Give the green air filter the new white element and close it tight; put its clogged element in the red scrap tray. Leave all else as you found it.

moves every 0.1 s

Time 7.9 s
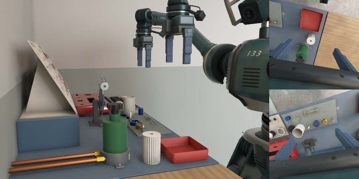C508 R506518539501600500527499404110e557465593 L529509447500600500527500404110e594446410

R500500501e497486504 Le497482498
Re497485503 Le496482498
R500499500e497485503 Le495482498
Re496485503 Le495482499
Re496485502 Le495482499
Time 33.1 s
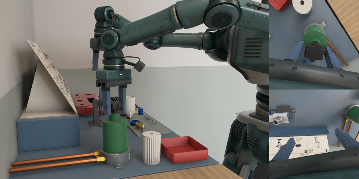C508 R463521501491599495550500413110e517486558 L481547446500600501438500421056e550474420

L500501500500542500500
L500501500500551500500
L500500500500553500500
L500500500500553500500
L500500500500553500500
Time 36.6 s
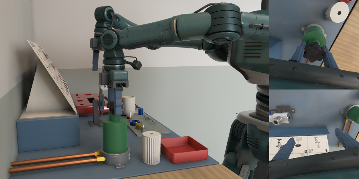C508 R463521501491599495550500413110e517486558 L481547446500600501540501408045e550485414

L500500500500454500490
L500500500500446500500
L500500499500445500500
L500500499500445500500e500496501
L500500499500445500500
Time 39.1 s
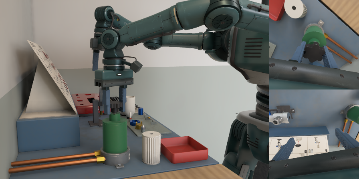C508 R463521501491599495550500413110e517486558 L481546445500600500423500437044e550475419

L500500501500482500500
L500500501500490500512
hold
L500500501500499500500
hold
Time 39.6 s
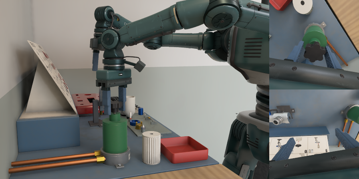C508 R463521501491599495550500413110e517486558 L481546446500600501440501420056e550475420

L500500500500504500500
L500500500500522500500
L500500500500542500500
L500500500500551500500
L500500499500553500500
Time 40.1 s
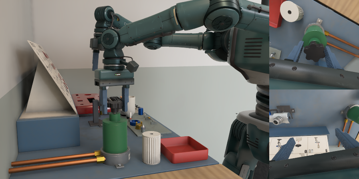C508 R463521501491599495550500413110e517486558 L481546446500600500408500461056e550476419

L500500499500553500500
L500500500500553500500
L500501500500553500500
L500501500500553500500
L500500500500552500500
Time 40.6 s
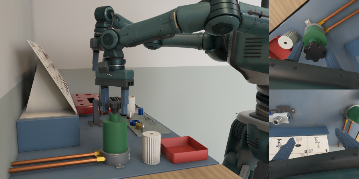C508 R463521501491599495550500413110e517486558 L481547446500600500418500557056e550479417

L500500500501552500500
L500500500500553500500
L500500500500553501500
L500500500500553500500e501500499
L500500500500553500500
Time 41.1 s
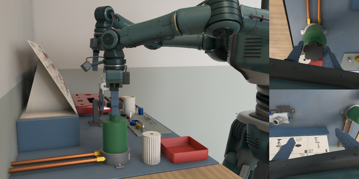C508 R463521501491599495550500413110e517486558 L481547445500600501504499600056e550480416

L499500500500553500500
L500500500500552500500
L500500500500552500500
L500500500500553500500
L500500500500553500500
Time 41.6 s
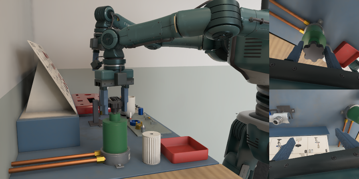C508 R463521501491599495550500413110e517486558 L481546446500600501587500550056e550482415

L500500500500553500500
L500500501500553500500
L500500500500553500500
L500501500500553500500
L500501500500553500500
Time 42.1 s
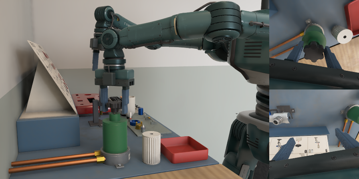C508 R463521501491599495550500413110e517486558 L481546446499600500588501453056e550484415

L500500500500553499500
L500500500500549500500
L500500500500530500500
L500500500500510500500
L500500500
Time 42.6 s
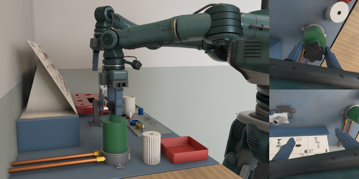C508 R463521501491599495550500413110e517486558 L481546446500600501540501408056e550485415

L500500500500500500477
hold
hold
hold
hold
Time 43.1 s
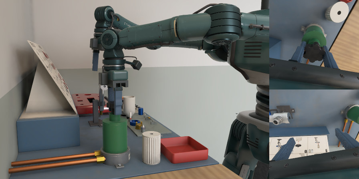C508 R463521501491599495550500413110e517486558 L481546446500600501540500408045e550485415

hold
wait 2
L500500500500478500500e501494501
L500500500500455500500
L500500500500448500500
L500500500500448500500
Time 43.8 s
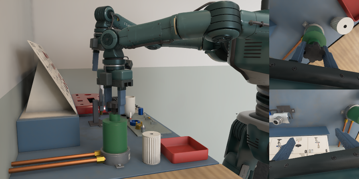C508 R463521501491599495550500413110e517487558 L481546446500600501581500441044e550483415

L500500500500448500500
L500500500500447500500
L501500499500447500500
L501500499500447500500
L501500499500447500500
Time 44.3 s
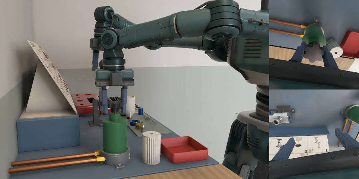C508 R463521501491599495550500413110e517487558 L481546446500600501596500526044e550482415

L501500500500448500500
L501500500500448500500
L501499500500448500500
L502499500500447500500
L502499500500447500500e500492502
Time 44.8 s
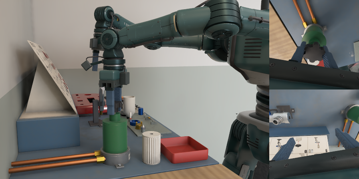C508 R463521501491599495550500413110e517487558 L481546446500600501520499598044e550481416

L502499500500448500500
L502499500500448500500
L502498500500447500500
L502498501500447500500
L502497501500448500500
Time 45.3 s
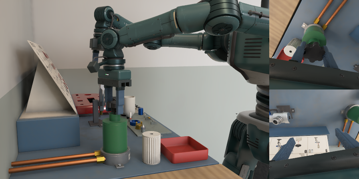C508 R463521501491599495550500413110e517487558 L481546445499600500428499570044e550478417

L501497501500448500500
L501496501500448500500
L501496501500448500500
L501496501500447500500
L501495501500447500500
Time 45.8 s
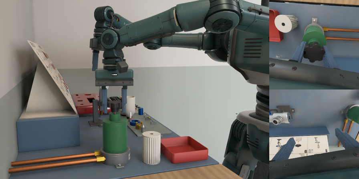C508 R463521501491599495550500413110e517487558 L481546445500600500403500478044e550476418

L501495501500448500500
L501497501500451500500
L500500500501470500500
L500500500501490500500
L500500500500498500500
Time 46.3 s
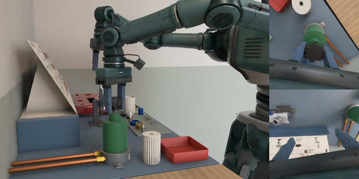C508 R463521501491599495550500413110e517487558 L481545446500600501437500422044e550474419

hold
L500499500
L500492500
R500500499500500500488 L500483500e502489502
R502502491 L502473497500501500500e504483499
